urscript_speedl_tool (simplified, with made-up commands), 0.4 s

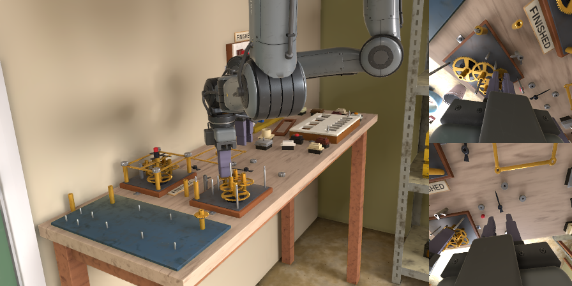R 67 366 1195, 0 100 0, 56 0 83, 26. L 4 400 1036, 0 100 0, -17 0 99, 11. Base. Camera 455, -2 30 95, 100 6 0

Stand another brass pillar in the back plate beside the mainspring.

right: speedl(in_tool([0.000, 0.000, 0.000, 0.00, 0.00, 0.00]), a=5)
right: rq_move(185)
left: speedl(in_tool([0.001, 0.000, -0.010, 0.00, 0.00, 0.00]), a=5)
left: rq_move(187)
set_base([0.000, 0.000, 0.000])
